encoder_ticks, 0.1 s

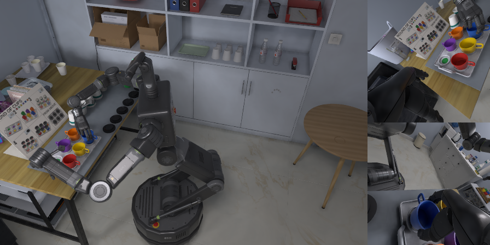R joints 84 39 -90 84 118 -71 -80, 467 -123 823, 2 1 -100, -45 89 0, 65, tips 15 7 124, 23 87 125, 6 87 125, -10 43 56, -22 42 51. L joints 66 45 -40 86 80 -81 -21, 570 249 935, 0 0 -100, -65 76 0, 96, tips 15 12 123, 21 -106 124, 4 -106 125, -13 -107 122, -28 -104 102. Torso joints 237. Base. Camera -85 1235 2094, -3 -75 -66, -100 5 -1
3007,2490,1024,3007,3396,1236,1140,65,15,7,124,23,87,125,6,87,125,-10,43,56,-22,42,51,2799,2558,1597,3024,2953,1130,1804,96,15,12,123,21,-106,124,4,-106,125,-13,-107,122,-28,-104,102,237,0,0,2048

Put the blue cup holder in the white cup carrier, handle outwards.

2995,2487,1020,3001,3390,1246,1130,50,15,16,124,24,82,126,7,82,125,-10,43,56,-21,42,52,2800,2558,1597,3024,2953,1130,1804,96,15,12,123,21,-106,124,4,-106,125,-13,-107,122,-28,-104,102,237,0,0,2048
